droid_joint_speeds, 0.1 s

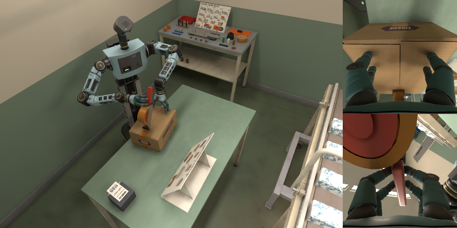R joints 41 51 -46 116 2 -15 -58, 597 -97 344, 80 59 11, -48 74 -47, 15, tips 18 -18 130, 19 13 129, -19 17 130, -19 -14 130. L joints 105 18 -112 82 -74 61 93, 538 7 166, 14 -21 -97, 84 55 0, 110, tips 18 63 131, 19 -64 131, -19 -63 131, -19 63 131. Torso joints 751. Base. Camera 1640 -493 1338, -61 33 -72, 53 85 -6

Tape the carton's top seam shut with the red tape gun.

[-0.03, -0.02, 0.03, 0.01, 0.04, 0.00, -0.07, 1.00, 0.000, 0.000, 0.000, 0.000, 0.000, 0.000, 0.000, 0.000, 0.000, 0.000, 0.000, 0.000, 0.00, 0.00, 0.00, 0.00, 0.00, 0.00, 0.00, 0.14, 0.000, 0.000, 0.000, 0.000, 0.000, 0.000, 0.000, 0.000, 0.000, 0.000, 0.000, 0.000, 0.000, 0.000, 0.000, 0.00]
